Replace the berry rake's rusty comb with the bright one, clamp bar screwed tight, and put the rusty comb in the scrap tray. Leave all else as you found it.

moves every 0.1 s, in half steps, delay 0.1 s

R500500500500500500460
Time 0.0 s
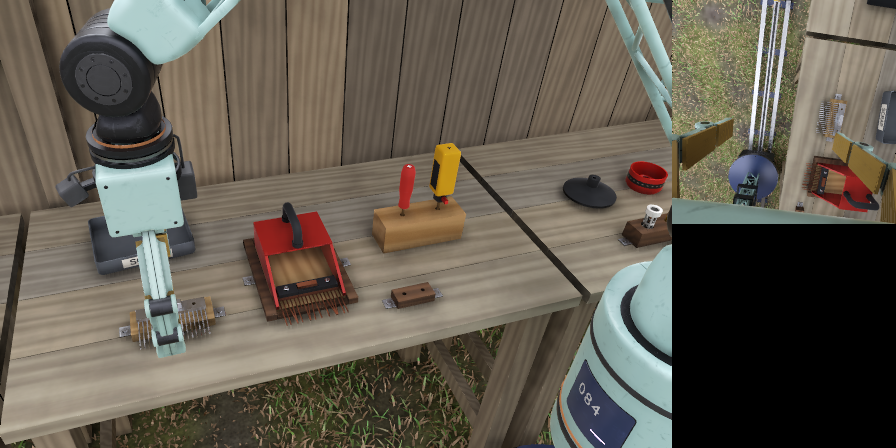C538 R447643390500600500468500595176e541487396

R509500509500500500460
R521500523500500500460
R536498540
R548496554500500500460
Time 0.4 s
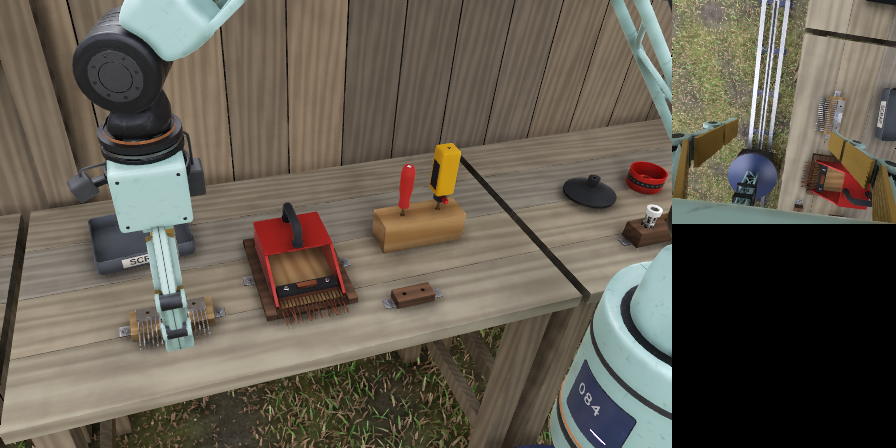C538 R452643395500600500468500595149e544485398

R561494565500500500460
R567496573499500498460
R569496577501500497460
R569496577503500496466
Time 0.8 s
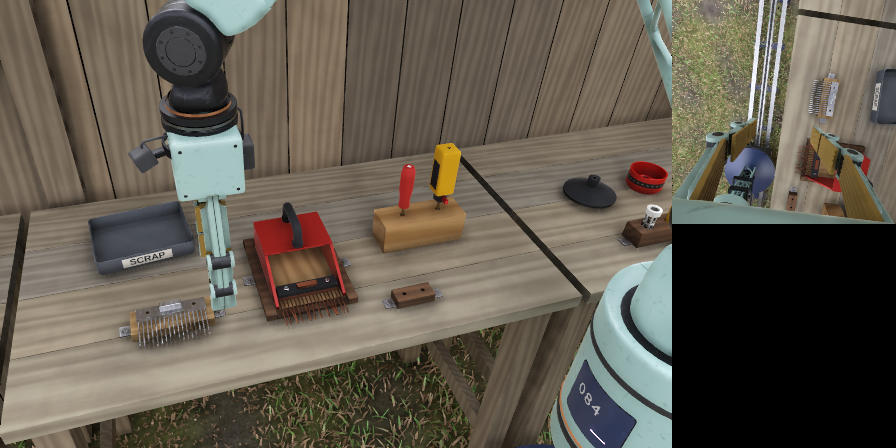C538 R466642410499600499468501595091e554478406

R571496576
R572496578
R569496577
R569496577
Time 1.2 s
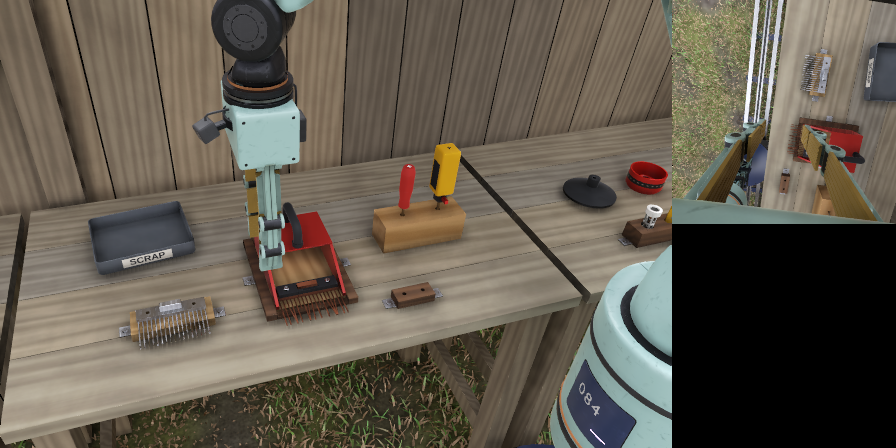C538 R481641427499600499468501595072e564473414

R569496577
R569496577
R571496576
R570498579
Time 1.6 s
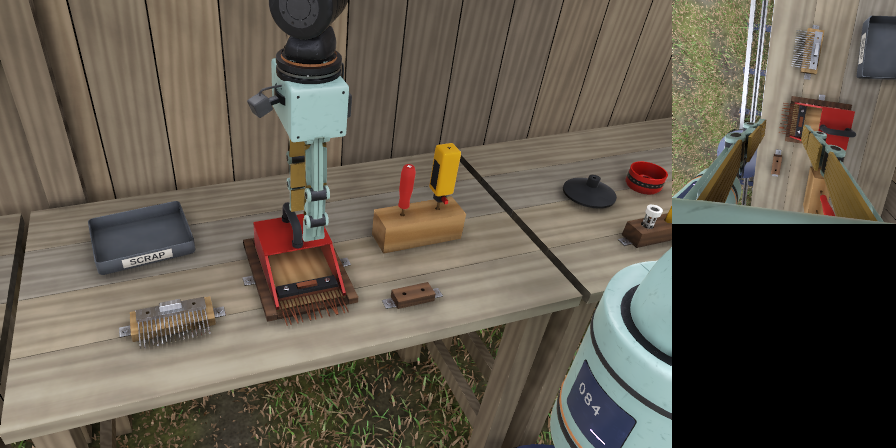C538 R497640444499600499468501595072e574469422

R570496579
R569496577
R569496577
R571496576
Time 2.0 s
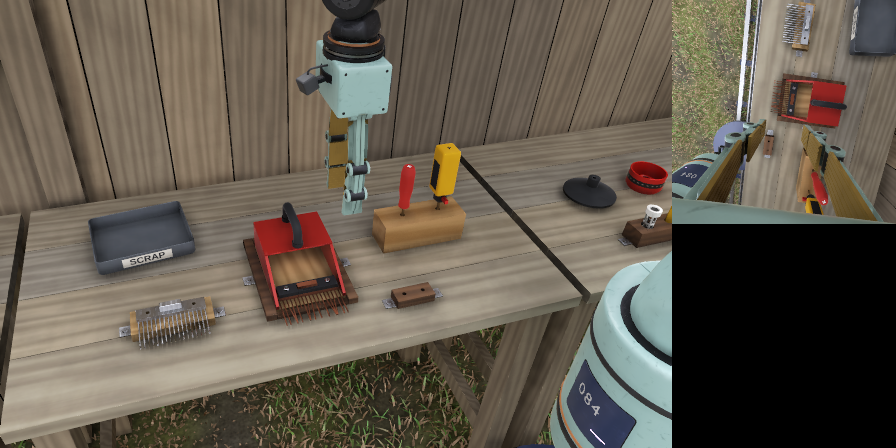C538 R512639461499600499468501595072e584466429

R570496579
R569496577
R570498579
R570496579
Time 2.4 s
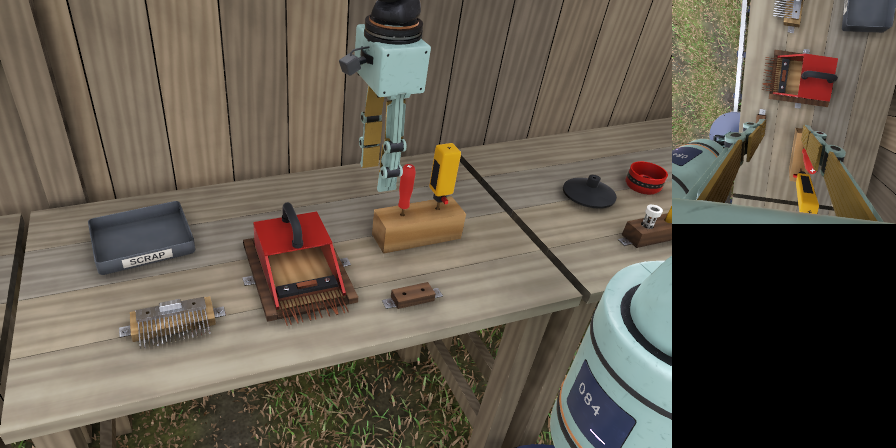C538 R528639478499600498468501595072e592465435

R569498577
R569504577
R561510570
R554514560
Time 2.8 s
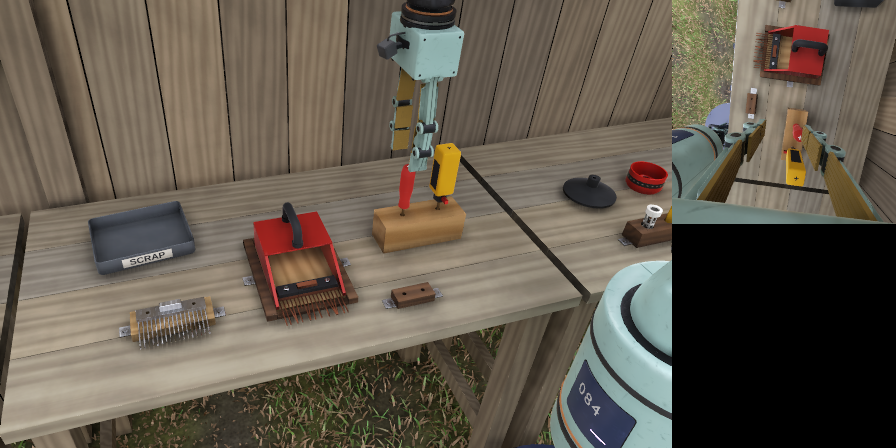C538 R543639494499600498468501595072e598464442

R539514545
R527514531
R514508518
hold
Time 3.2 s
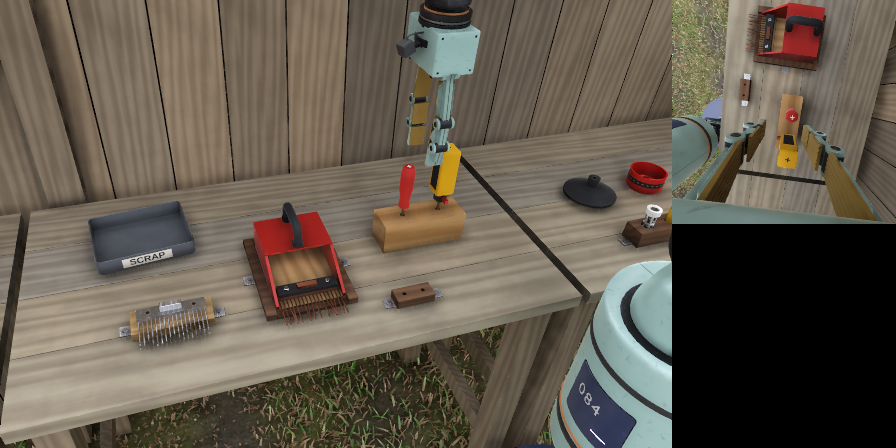C538 R549642501499600499468501595072e599465447

R501500502
hold
hold
R498500501 B495500500
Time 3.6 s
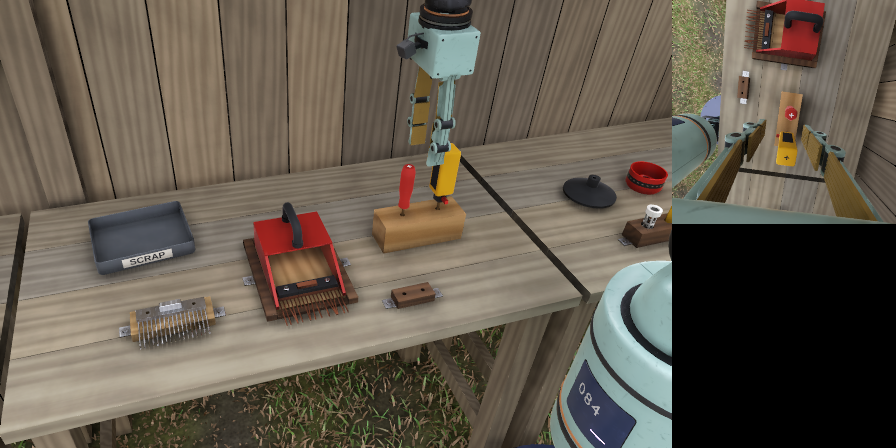C538 R550642502500600500468500595072e599465447

B483500500
B470500500
B464500500
R502500499499502503500 B469500500
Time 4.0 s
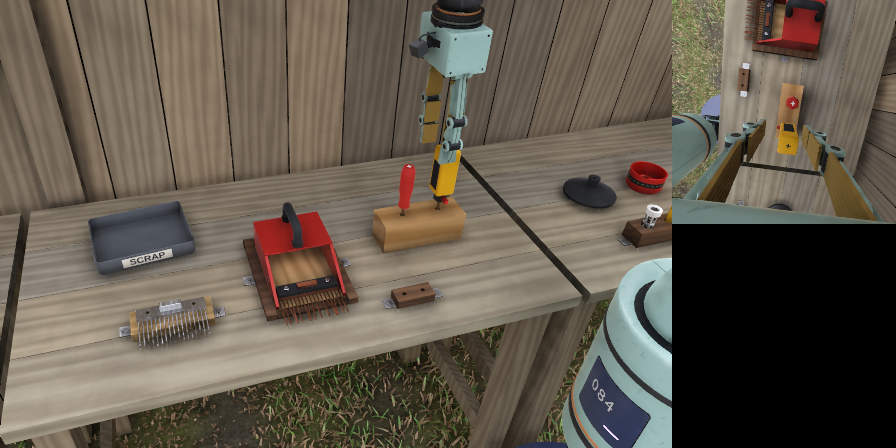C538 R560642505501600500468500595072e609466450

B483500500
R497500499500500500500
hold
hold
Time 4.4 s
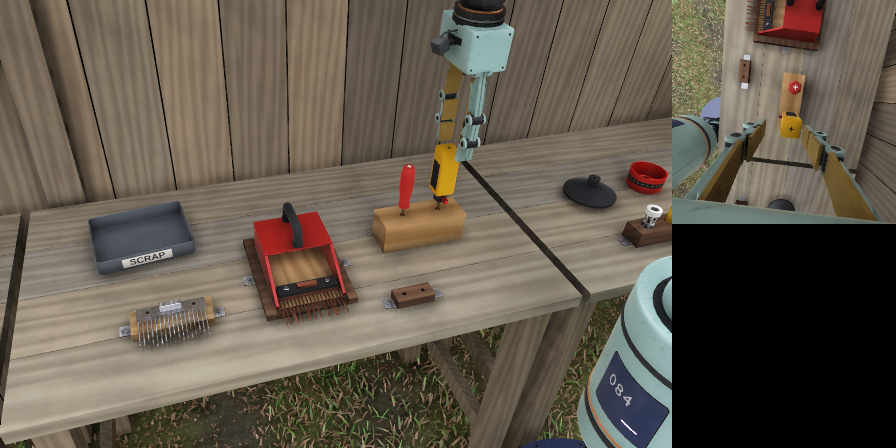C538 R564642506500600500469500595072e614465452

hold
hold
R497518506
R492540511
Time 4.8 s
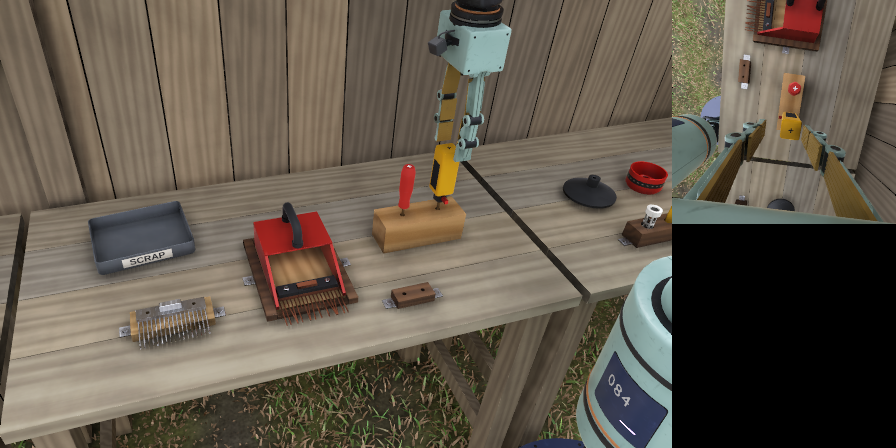C538 R563643507500600500469500595072e612466453

R491560514501498497500
R495572507
R499586503
R501594502
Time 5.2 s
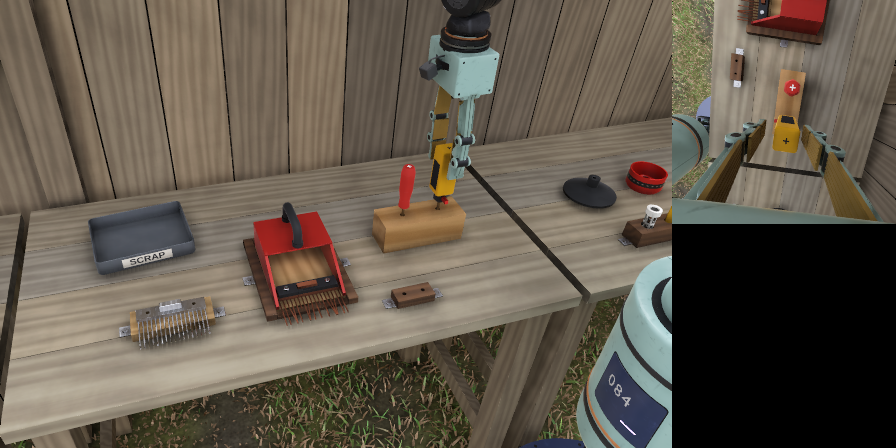C538 R562659509502600500468501595072e602474464

R502584499
R501568502
R498542510
R494522519
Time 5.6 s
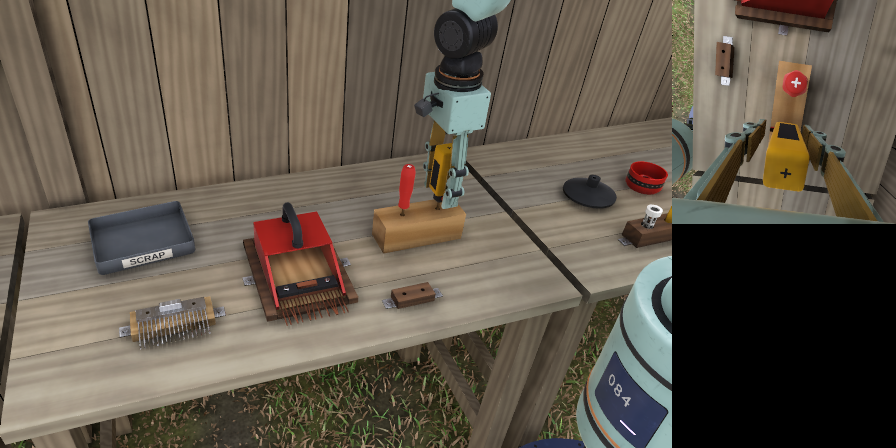C538 R562675510502600500468500595072e593482474

R494508523
R493500522
R497488506
R504478487
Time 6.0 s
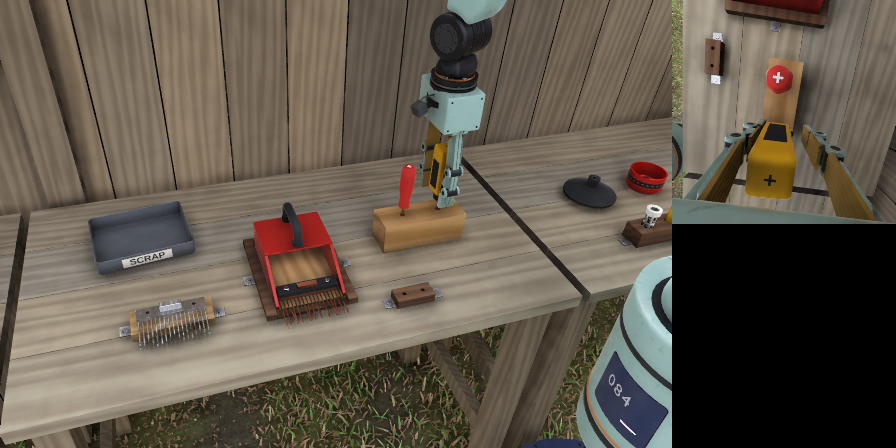C538 R561675513501600500468501595072e593483476

R507476478
R505482484
hold
hold
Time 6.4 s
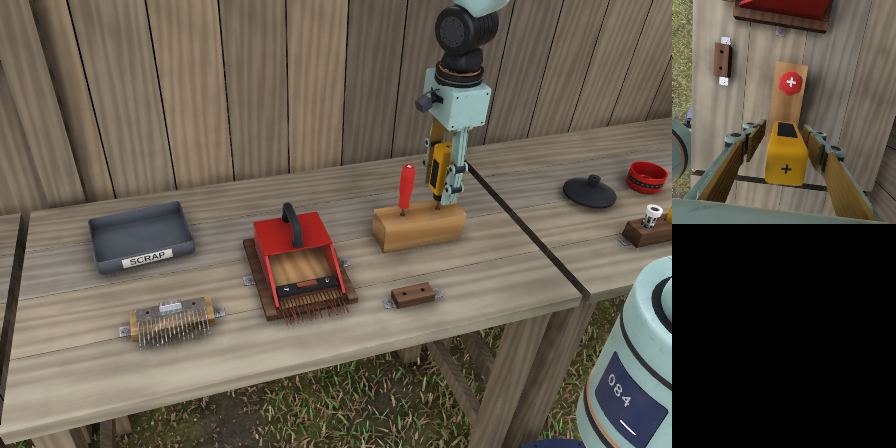C538 R562671510501600501468499595072e595480472

R500500500
R499498498500500500460
R500498500500500500460
R500500500500500500460
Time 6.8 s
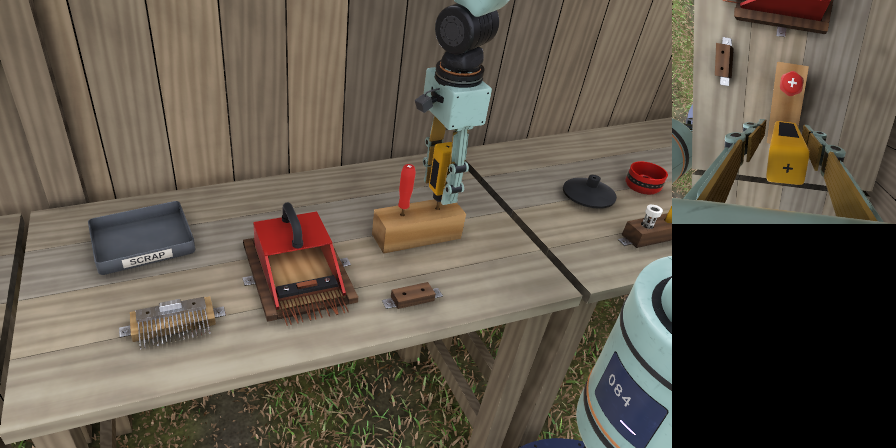C538 R562671510501600501468500595072e595479472

hold
R500500500500500500460
R500500500500500500460
R500500500500500500490
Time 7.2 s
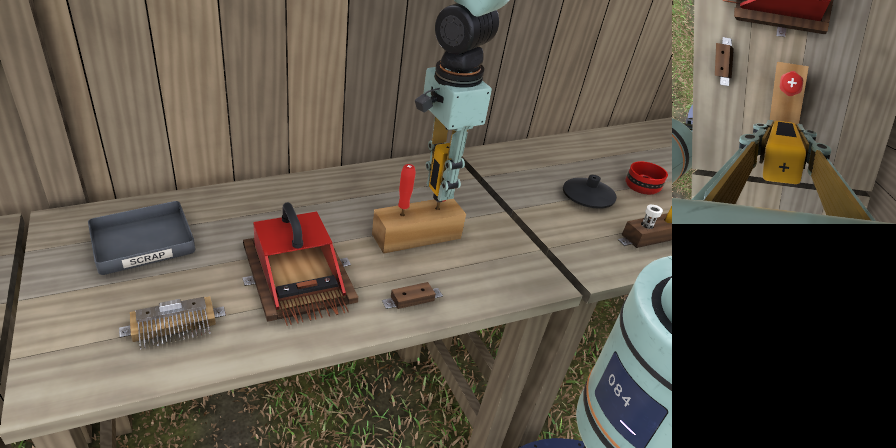C538 R562671510501600501468500595041e595479472

R500500500500500500490
R500500500500500500490
hold
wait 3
R500480500
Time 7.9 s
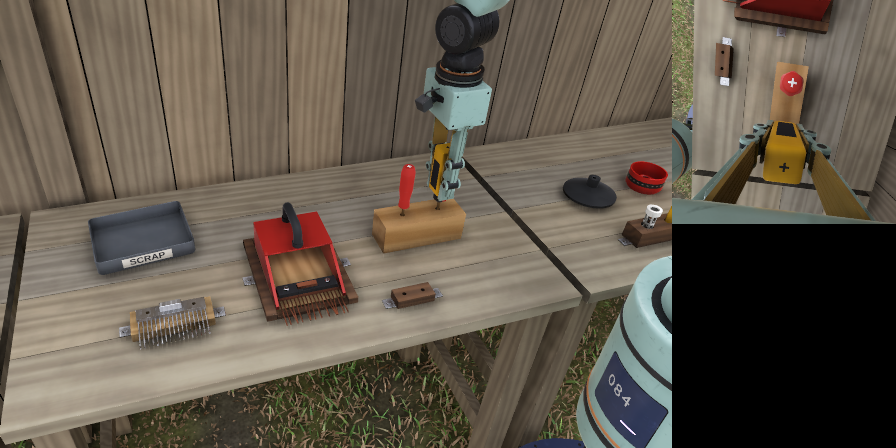C538 R562671510501600501468500595041e595479472

R500458500
R499434498
R497420499
R494410492
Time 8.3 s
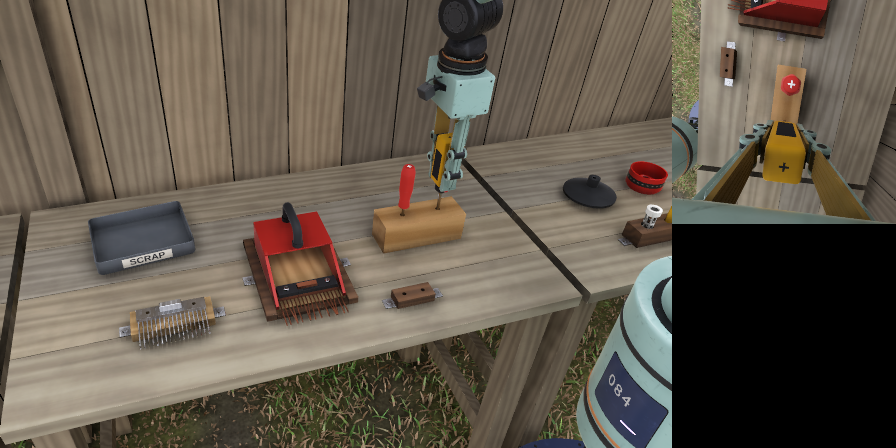C538 R562660510501600501468499595041e603473463

R487414480
R471440452
R454468425
R441488416
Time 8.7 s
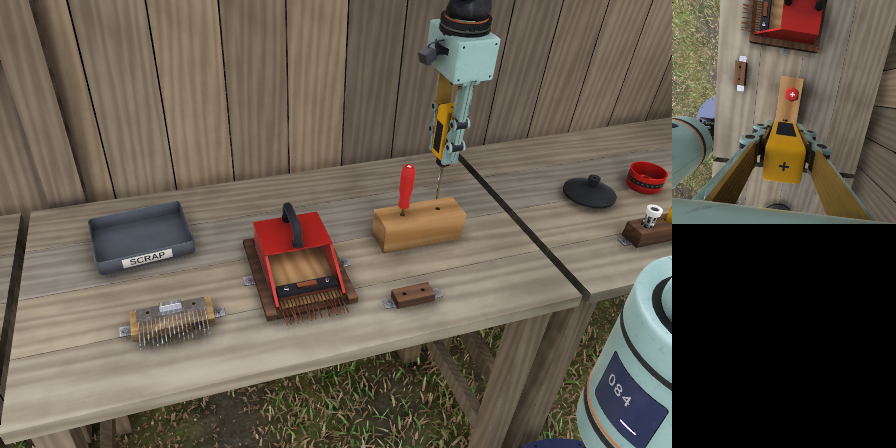C538 R557645502501600502468499595041e608466449

R434494419
R425502429
R419510434
R414514439
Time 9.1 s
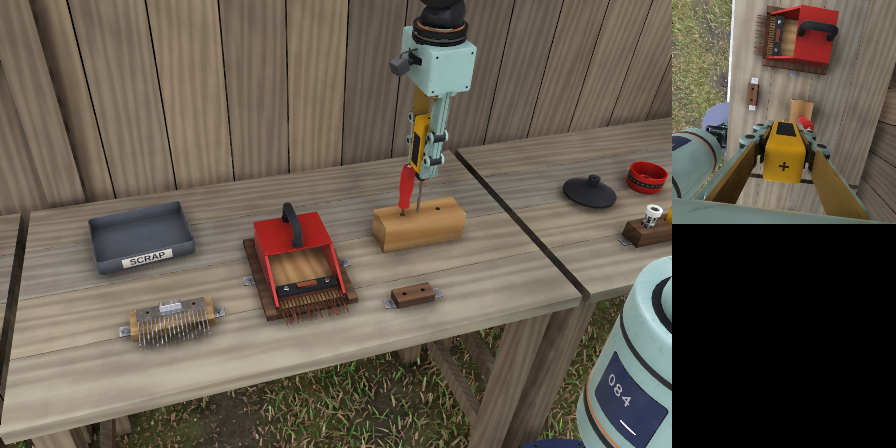C538 R542644486502600503468498595041e599467442

R412516444
R411516445
R410518448
R412518447
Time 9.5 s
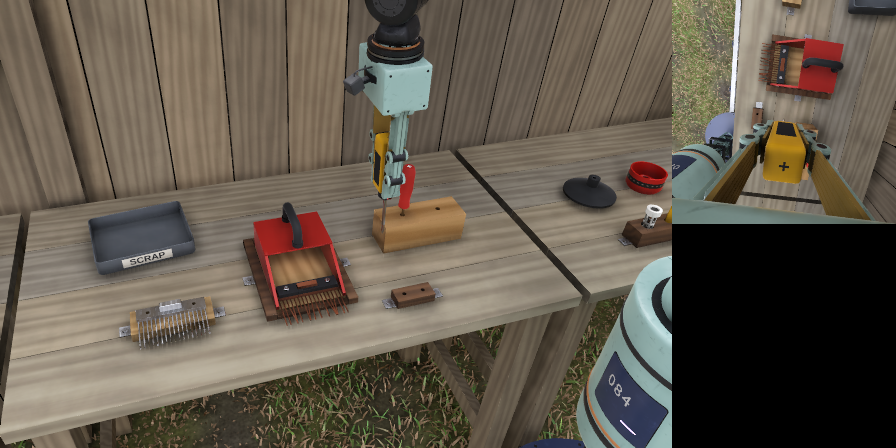C538 R523647473503600502468499595041e586472438

R414518447
R427522454
R441528465
R461538477
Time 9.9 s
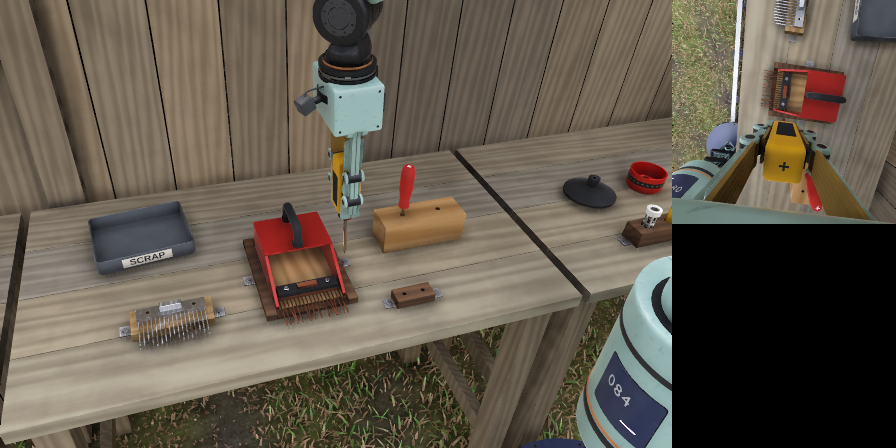C538 R506652463503600502468499595041e574478435

R476542488
R488540495
R497532499
R500518500
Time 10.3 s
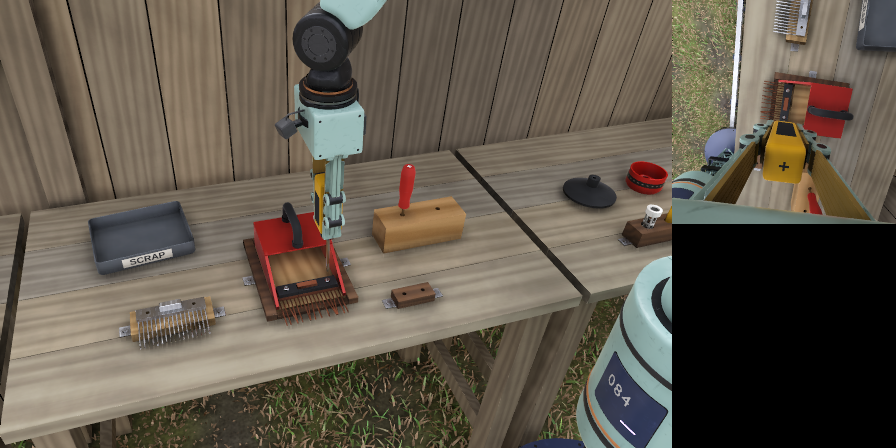C538 R501661460502600501468500595041e567482436

R500506500
hold
hold
R501502502
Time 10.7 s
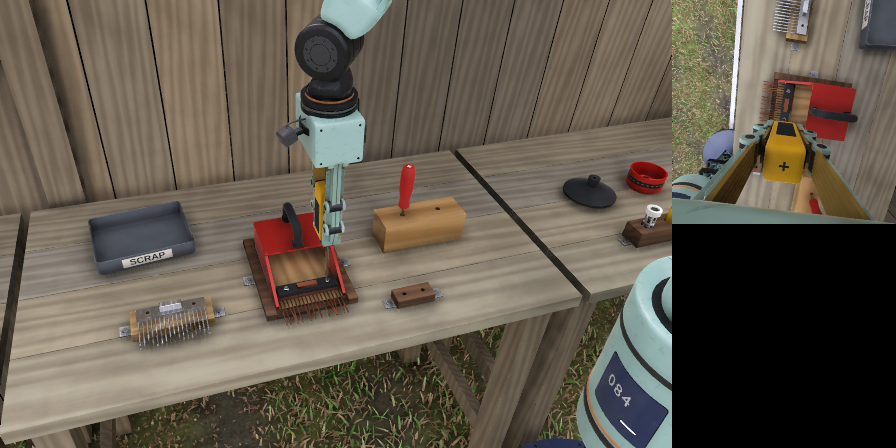C538 R501662460501600501468500595041e567483437

R503508501
R503514501501502502500
R500520500
R500522500
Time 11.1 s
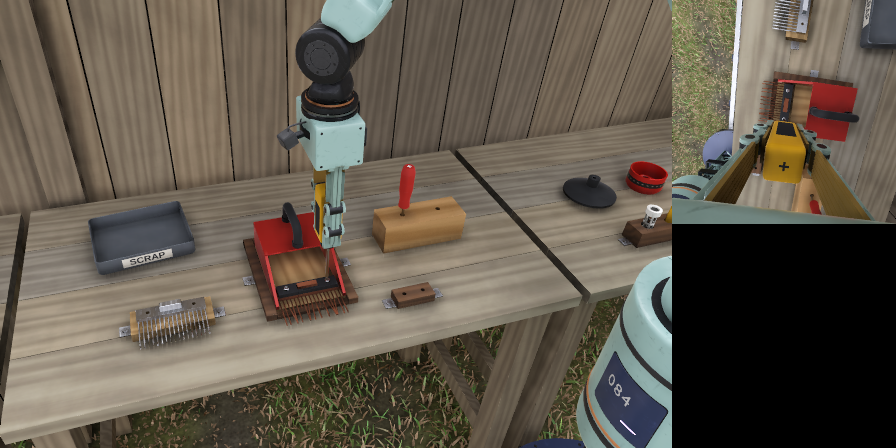C538 R502664460500600501469499595041e565484437

hold
hold
hold
hold
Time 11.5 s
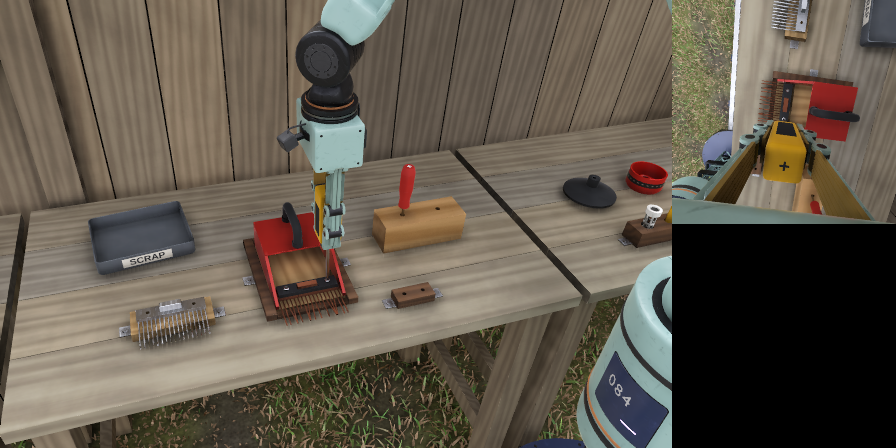C538 R502665460501600501469499595041e565484437

hold
hold
R500518500
R502516499
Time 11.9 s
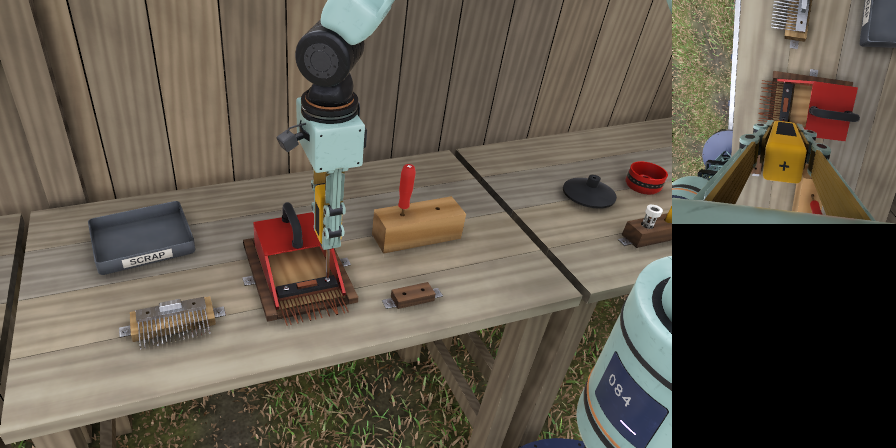C538 R502664460501600501469499595041e565484437

hold
hold
R500518500
hold
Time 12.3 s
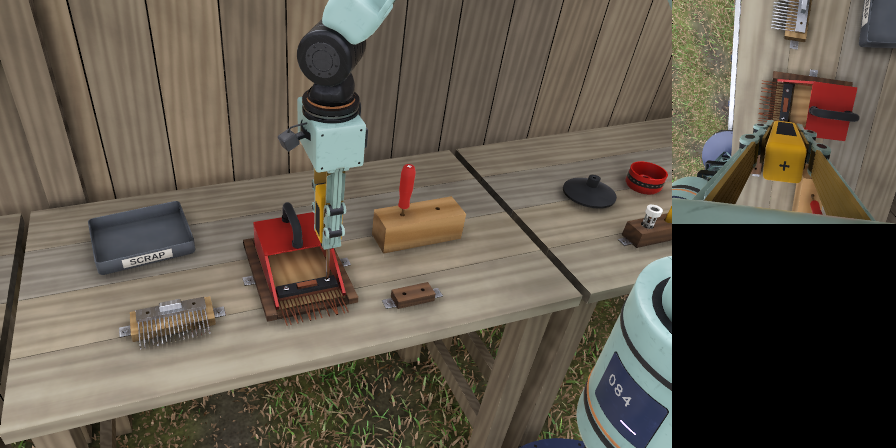C538 R502664460500600501469499595041e566483437

hold
hold
hold
R502518499498498501500
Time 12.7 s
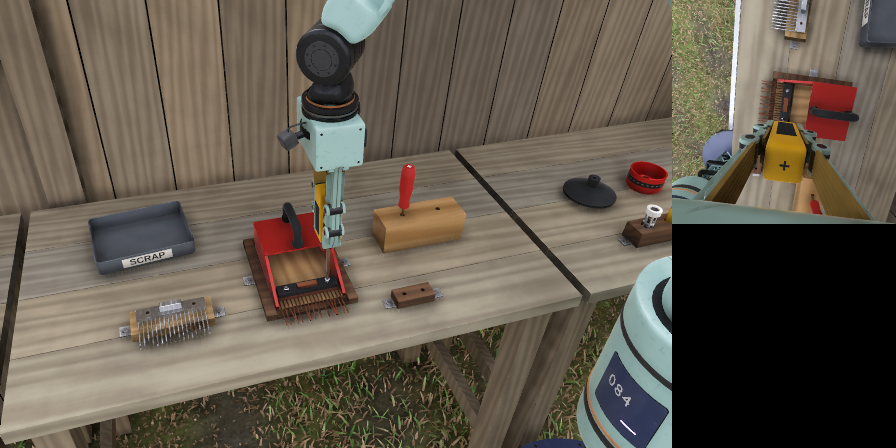C538 R502664460500600501469499595041e566483437

hold
hold
hold
R501518497500500500500
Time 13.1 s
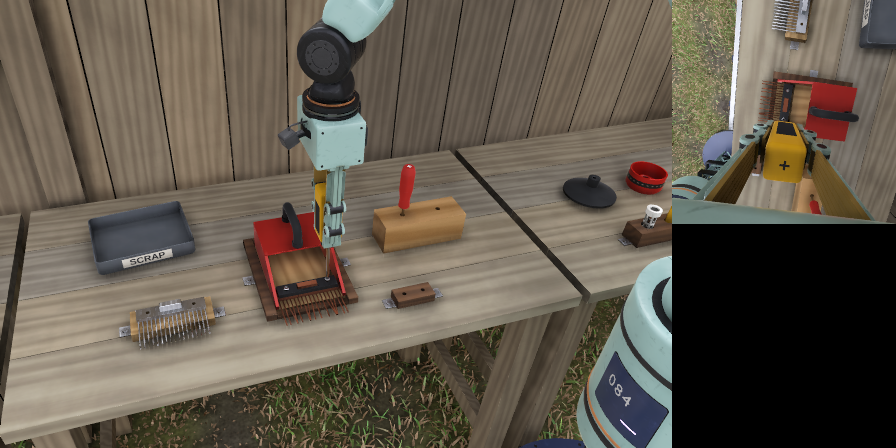C538 R502664460500600501468499595041e566483437

hold
hold
hold
hold
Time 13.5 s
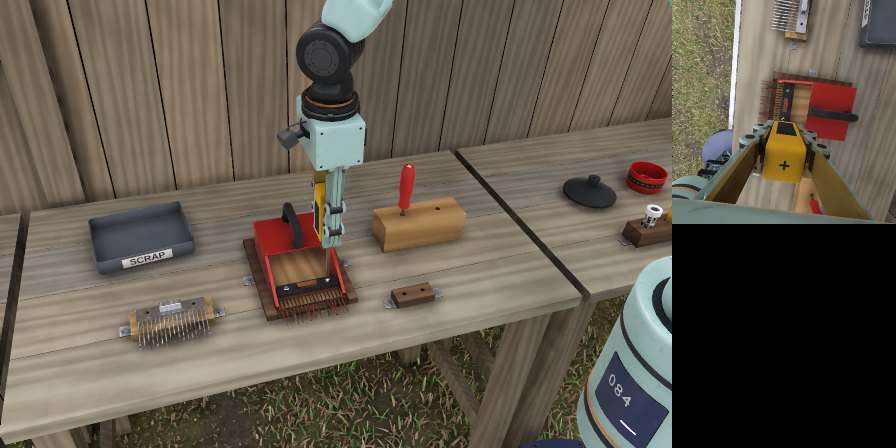C538 R501664460500600501468499595041e566483437

hold
hold
hold
hold
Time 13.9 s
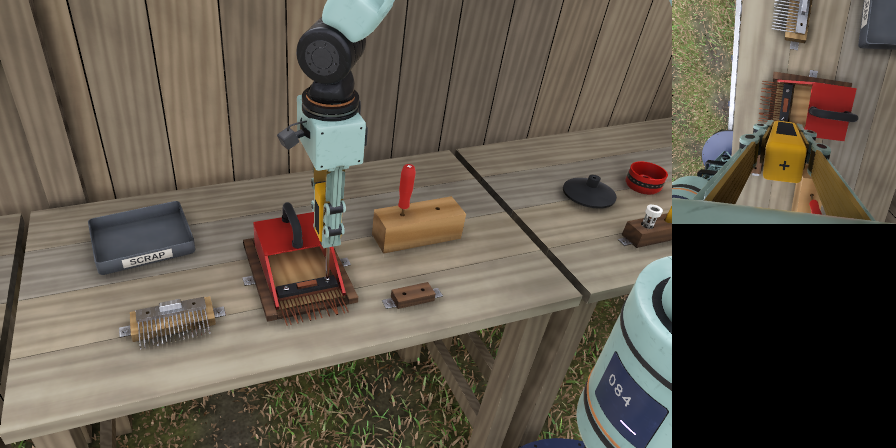C538 R501664460500600501468499595041e566483437

R502518499
R502504499
R499488498
R486474494
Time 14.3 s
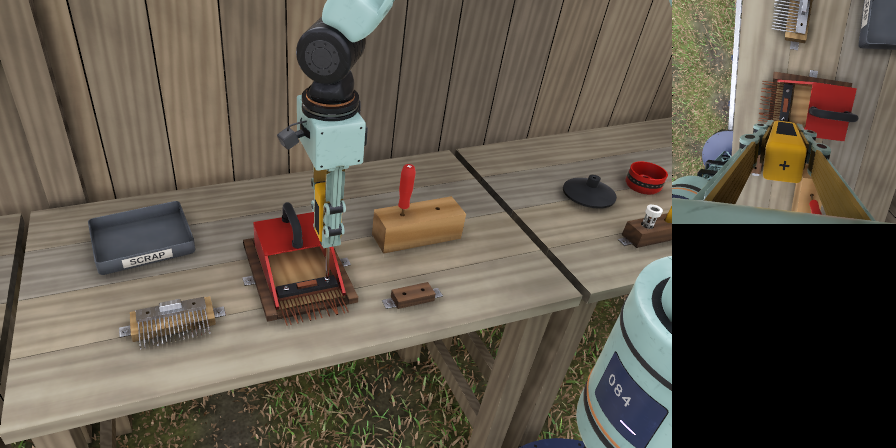C538 R501663460500600501468499595041e567483437

R468466490
R443478482
R429492476499500503500
R431502475
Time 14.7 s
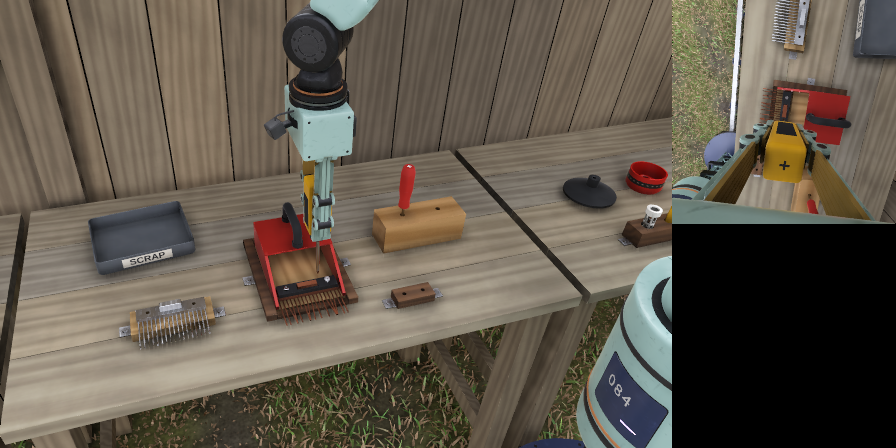C538 R493658457501600501468500595041e564484434

R445508481
R465516489
R484520495
R497514499
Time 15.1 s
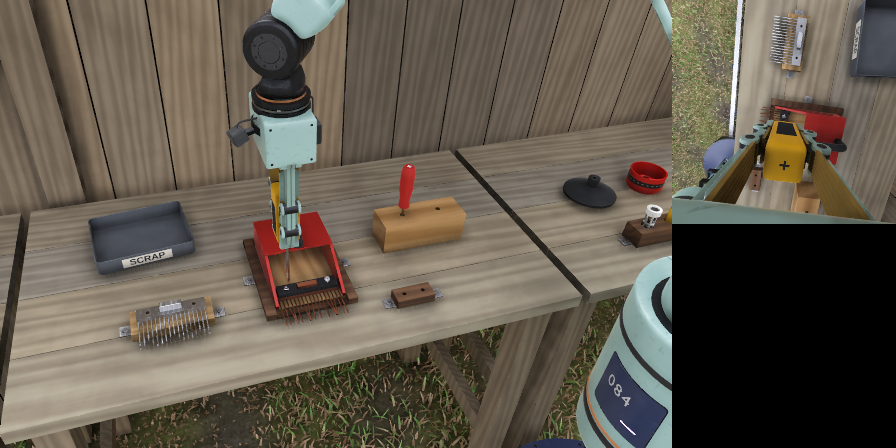C538 R482661453500600501468499595041e557488433

R502504499
hold
hold
hold
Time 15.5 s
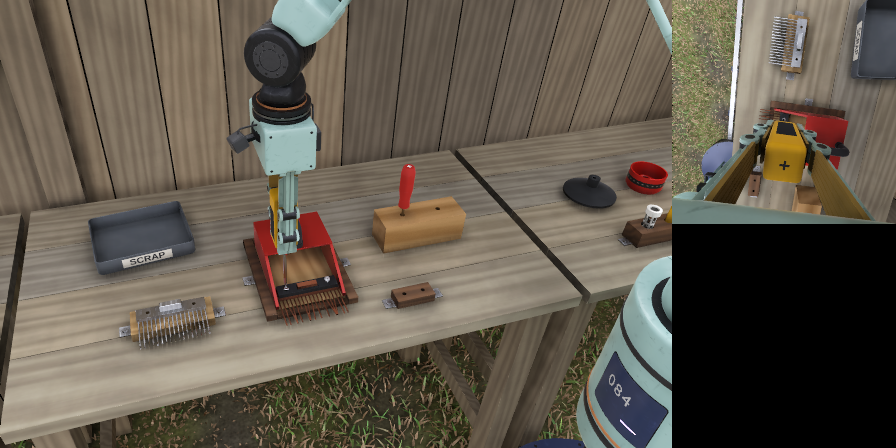C538 R482662453499600500468499595041e557488433

R498504501
R498512501
R500520500
R502522499
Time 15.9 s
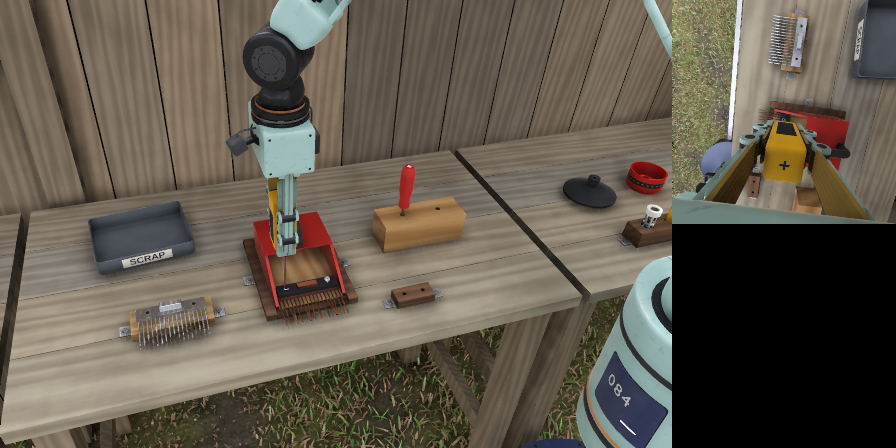C538 R482665454499600501468499595041e556490433

R499520498
hold
hold
hold
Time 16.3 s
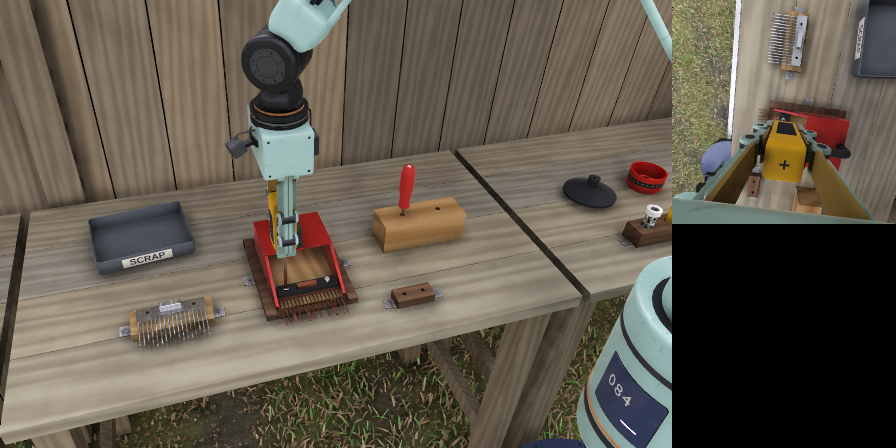C538 R482665454499600501469499595041e555490433

hold
hold
hold
hold
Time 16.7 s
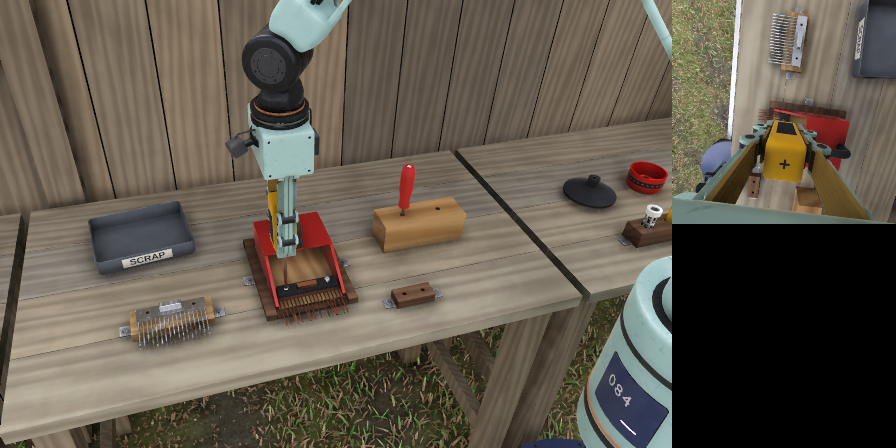C538 R482664453499600501469499595041e556490433

R502518499
hold
hold
hold
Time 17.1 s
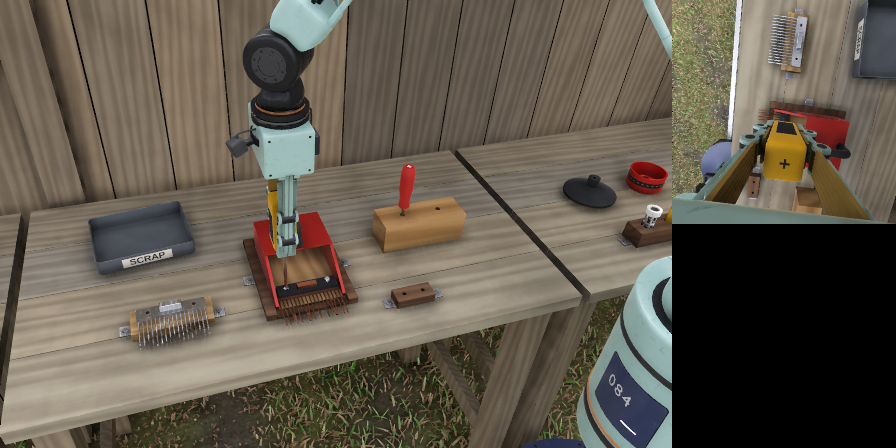C538 R482664453499600501468499595041e556490433

hold
hold
hold
R502520499
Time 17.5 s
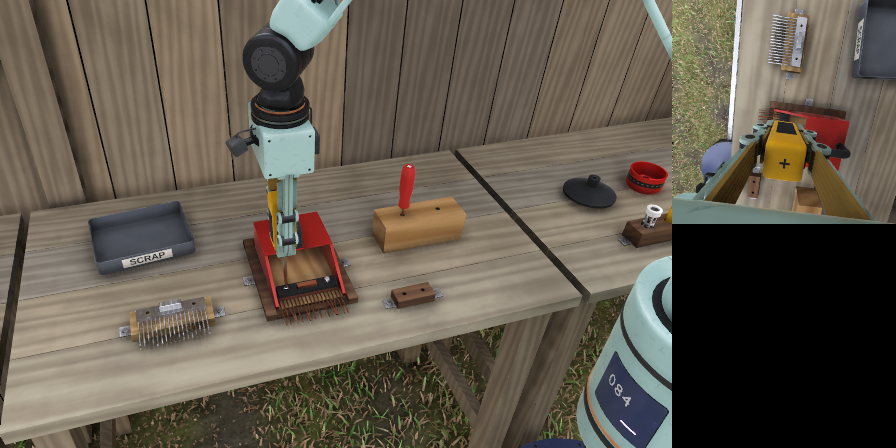C538 R481664453499600501469499595041e556490433

R502520499
hold
R503518501
hold
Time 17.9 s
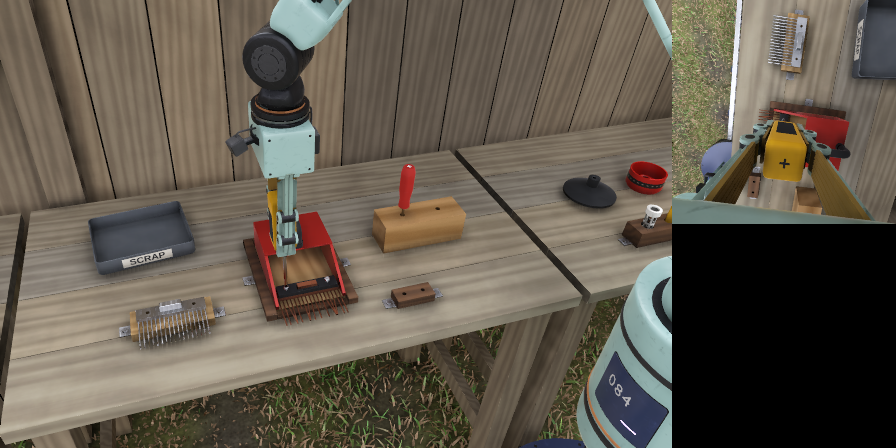C538 R481664454499600501469499595041e556489433

R502520499
hold
R500518500
hold
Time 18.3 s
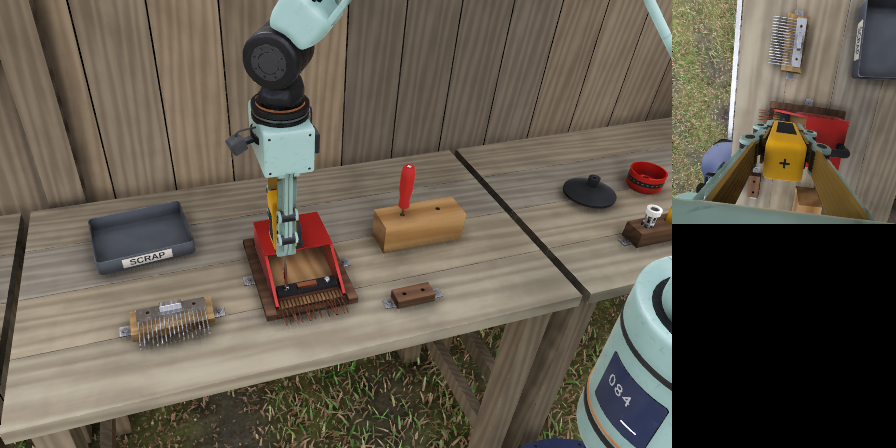C538 R481664454499600501469499595041e556489433

hold
hold
hold
hold
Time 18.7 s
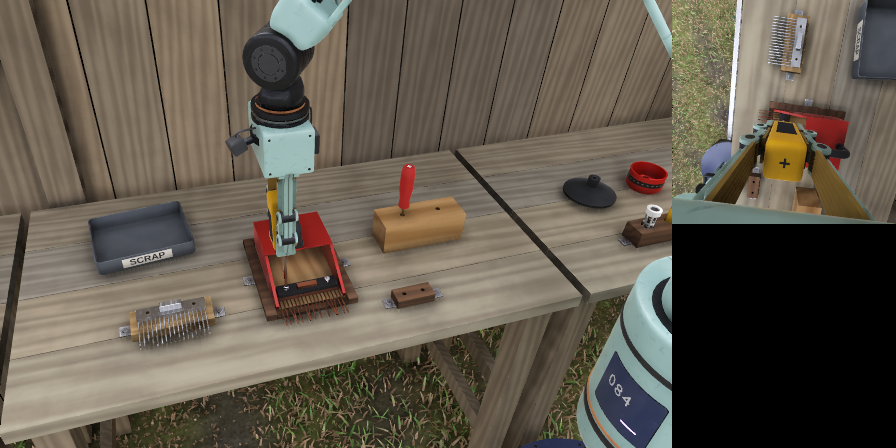C538 R481664453499600501468499595041e556489433

hold
hold
R504518500
hold
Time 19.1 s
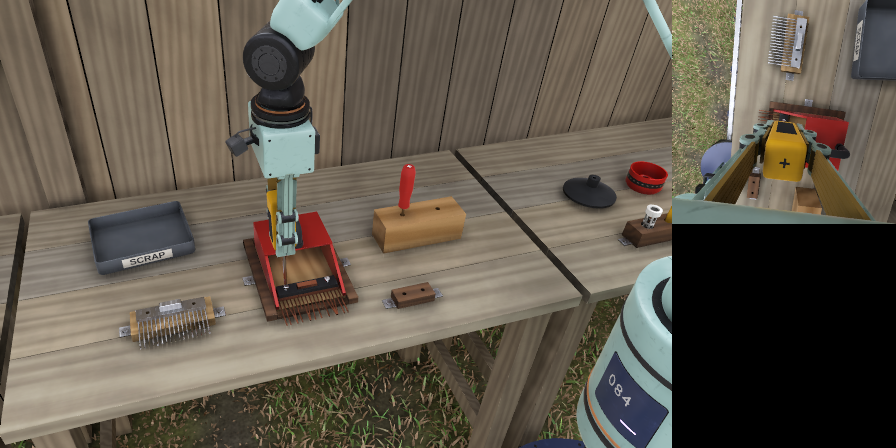C538 R481664453498600500468499595041e556489433

hold
R502518499
hold
hold
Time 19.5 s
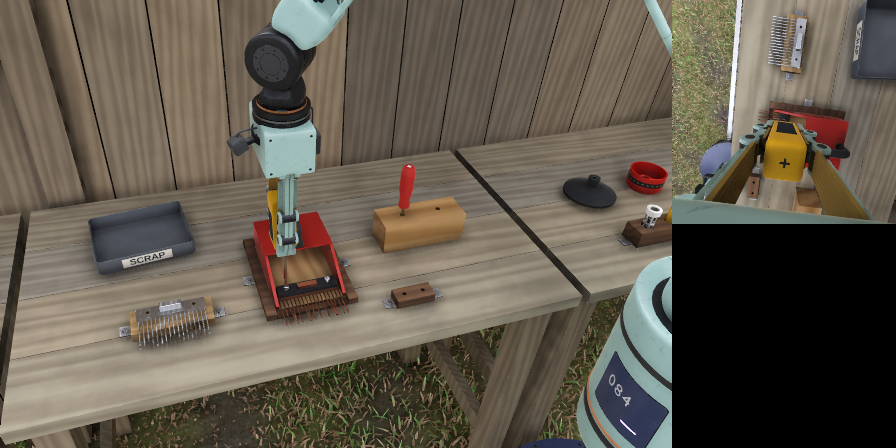C538 R481664453498600500469499595041e556489433

hold
hold
hold
R502502499
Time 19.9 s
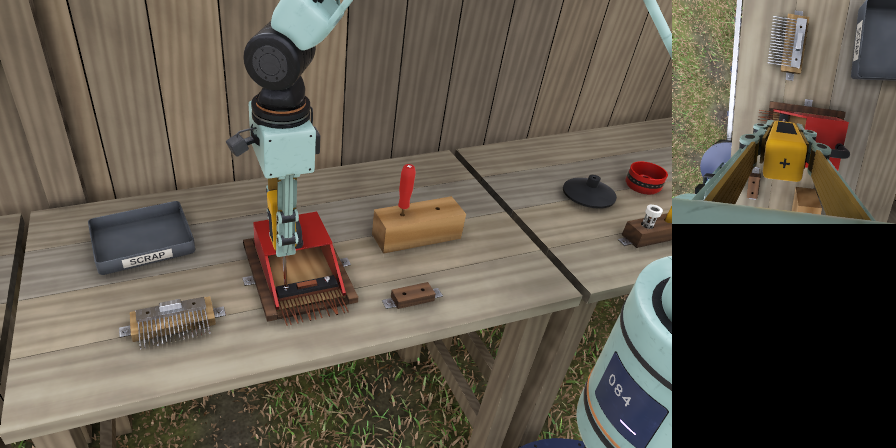C538 R481664453498600501468499595041e556489433

R503482501
R503456501
R509434504
R531432516
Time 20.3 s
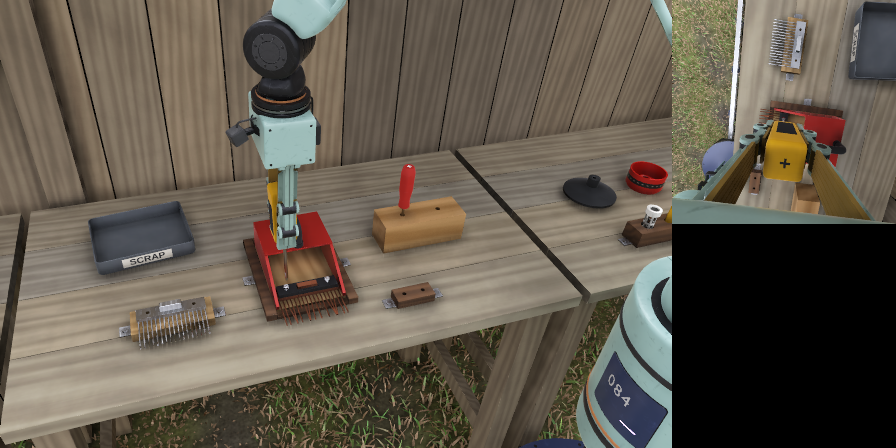C538 R482656454499600501468499595041e562485432

R556440530
R577460539498500501500
R587480547
R591492550
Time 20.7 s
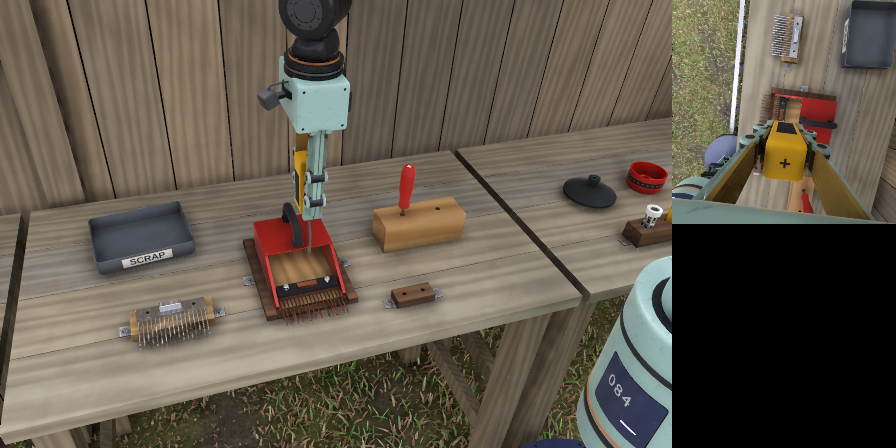C538 R498647462496600500468499595041e577476435

R593492549501500497500
R593492549501500497500
R593490549
R591490550501500497500
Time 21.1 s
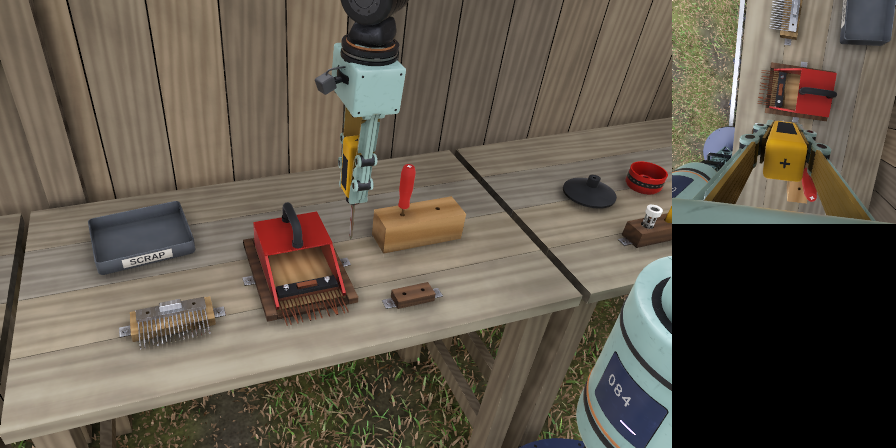C538 R518645473495600499468500595041e590471439

R593490549
R591492550
R589492551501502497500
R586494557
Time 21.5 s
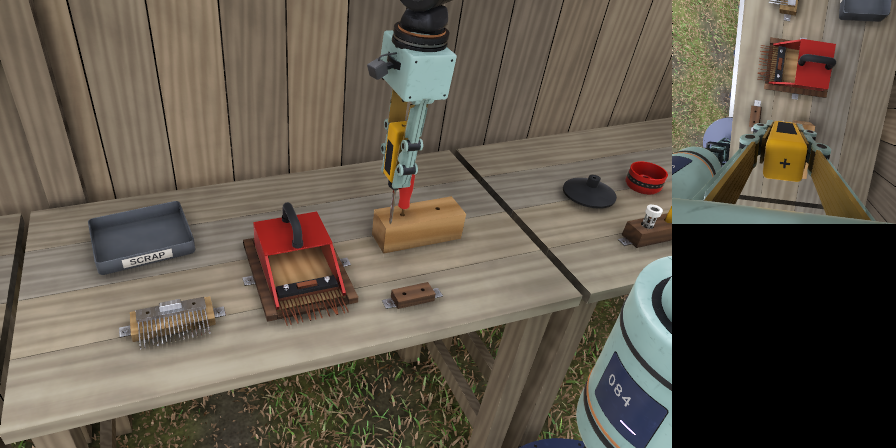C538 R538644484494600498469500595041e603466443

R582494563
R574498574
R567500578
R557510576
